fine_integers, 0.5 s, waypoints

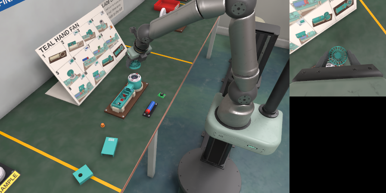R 49 -514 103, -21 -39 -90, -88 47 -1, 61. Base. Camera 880 -61 775, -65 -31 -69, -43 90 0
4863,-51364,10343,13980,-23461,3344,6098,0,0,0

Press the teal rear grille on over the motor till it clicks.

11016,-48058,9807,13096,-23879,3158,5802,-12,-1,0
